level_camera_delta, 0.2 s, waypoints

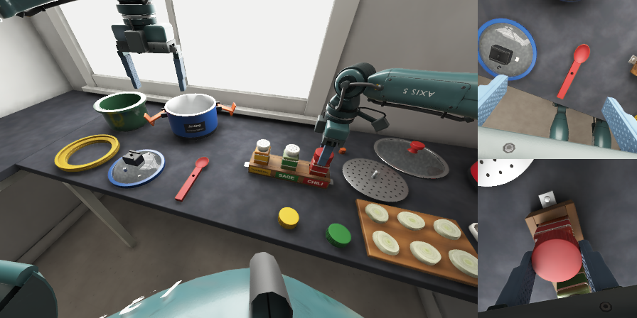R 244 338 389, 0 100 0, -37 0 -93, 49. L -199 160 455, 0 100 1, 99 1 -12, 110. Base. Camera 440, 0 67 74, 100 0 0

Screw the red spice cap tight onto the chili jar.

R502502500500503500515 L500500500499500499500 B500500500
